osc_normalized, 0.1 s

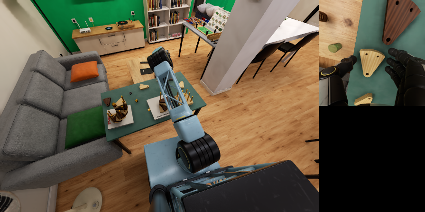R 935 -102 799, 0 0 -100, -94 -35 0, 85, tips 0 -56 176, 30 53 178, 0 53 178, -30 53 178. Base. Camera 10 185 1639, 54 -14 -83, -25 -97 0

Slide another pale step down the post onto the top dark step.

[-0.001, -0.003, -0.018, 0.000, 0.000, 0.000, 0.09, 0.000, 0.000, 0.000, 0.000, -0.026, 0.000, 0.000, -0.020, 0.000, 0.000, -0.026, 0.000, 0.000, 0.000, 0.000]
